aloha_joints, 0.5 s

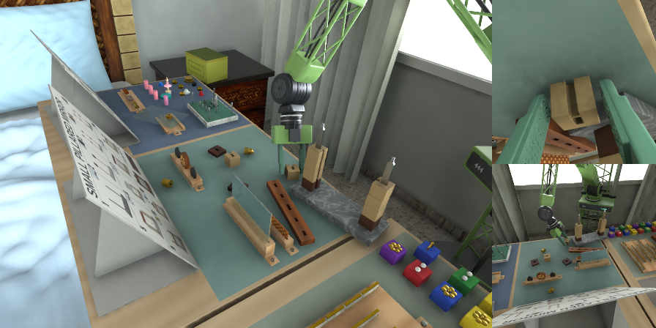R joints 14 45 113 47 43 -149, 764 -53 11, -3 52 -86, -100 -7 0, 49. Torso joints 573. Base. Camera 957 686 585, -6 -80 -59, -100 4 4
[0.245, 0.785, 1.977, 0.815, 0.743, -2.602, 0.47, 0.573, 0.000, 0.000, 0.000]

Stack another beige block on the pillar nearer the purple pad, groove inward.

[0.245, 0.785, 1.977, 0.815, 0.743, -2.602, 0.00, 0.573, 0.000, 0.000, 0.000]
